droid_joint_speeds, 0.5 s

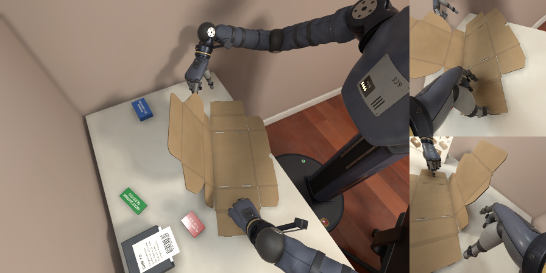R joints 39 36 -21 82 81 -81 -27, 578 -222 104, -15 28 -95, 66 74 11, 72, tips 15 -12 123, 15 106 123, 6 44 75, -10 40 67, -21 39 59. L joints 73 62 -97 99 107 -42 -53, 486 241 22, 3 2 -100, -25 97 2, 49, tips 15 -3 124, 15 -91 125, 6 -43 74, -10 -41 66, -22 -39 60. Torso joints 732. Base. Camera 623 381 776, -4 -52 -85, -100 9 0

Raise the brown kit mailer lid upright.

[-0.01, -0.15, 0.01, -0.09, -0.13, 0.16, 0.67, 0.26, 0.000, 0.000, 0.000, 0.000, 0.000, 0.000, 0.000, 0.000, 0.000, 0.000, 0.000, 0.000, 0.000, 0.000, 0.000, -0.02, -0.06, -0.07, -0.10, 0.06, 0.07, -0.10, 0.49, 0.000, 0.000, 0.000, 0.000, 0.000, 0.000, 0.000, 0.000, 0.000, 0.000, 0.000, 0.000, 0.000, 0.000, 0.000, -0.001, 0.000, 0.000, 0.000]
